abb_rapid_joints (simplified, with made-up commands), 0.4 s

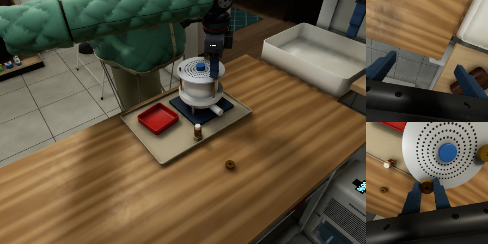R joints -61 132 79 121 -69 89 -147, 623 -165 177, 0 1 -100, -61 80 0, 23. L joints 119 21 -102 71 116 -98 49, 886 55 322, 0 0 -100, 0 100 0, 110. Torso joints 475. Camera 1071 -658 604, -56 46 -69, 67 75 -5
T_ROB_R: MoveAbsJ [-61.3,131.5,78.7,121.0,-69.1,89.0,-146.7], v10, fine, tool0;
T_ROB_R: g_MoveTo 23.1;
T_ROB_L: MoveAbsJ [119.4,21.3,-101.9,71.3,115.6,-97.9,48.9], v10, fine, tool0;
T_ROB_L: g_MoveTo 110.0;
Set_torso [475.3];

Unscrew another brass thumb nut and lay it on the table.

T_ROB_R: MoveAbsJ [-50.4,133.8,68.7,119.3,-63.2,84.9,-120.6], v150, fine, tool0;
T_ROB_R: g_MoveTo 13.1;
